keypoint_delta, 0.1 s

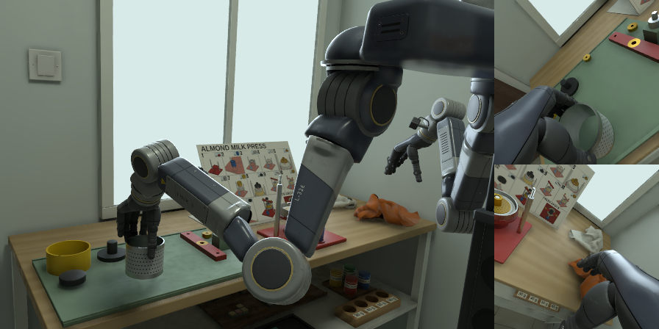R 503 229 1231, 0 100 0, -49 0 87, 96, tips 15 -12 123, 21 106 124, 4 106 125, -13 107 122, -28 104 102. L -203 339 825, -1 100 0, 49 0 -87, 77, tips 15 -2 125, 21 -97 127, 3 -91 125, -12 -92 122, -28 -94 108. Base. Camera 452, 1 18 98, 100 -6 0

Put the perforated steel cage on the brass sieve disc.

R500500500500500500500500500 L542488528493499513508500487t501482500i500505501m500509499r499500500l500500500 B500500500
